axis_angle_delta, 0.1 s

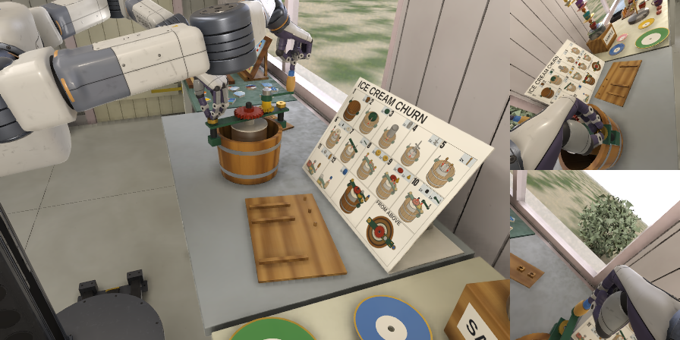R 729 17 1070, 9 6 -99, 99 6 9, 0, tips 21 44 80, 17 48 124, 6 43 75, -10 40 66, -22 39 60. L 473 11 981, 1 -1 -100, -56 83 -1, 5, tips 15 -36 125, 23 -55 125, 7 -56 125, -10 -40 66, -21 -39 60. Base. Camera 168 -797 1341, 40 74 -53, 88 -48 0

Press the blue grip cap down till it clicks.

right position: 0.1 0.1 0.7; rotation: -0.19 0.97 0.16 0.5; thumb: 0.1 0.1 0.1; index: 0.1 -0.3 -0.1; middle: 0.0 0.0 -0.1; ring: 0.0 0.0 0.1; little: 0.0 0.0 0.0
left position: 0.2 0.1 -0.9; rotation: 0.79 0.60 0.14 0.7; gripper: 1.0; thumb: 0.0 -0.1 0.0; index: 0.2 -1.1 0.2; middle: 0.0 -0.2 0.1; ring: 0.0 0.0 0.0; little: 0.0 0.0 0.0
base: 0.0 0.0 0.0
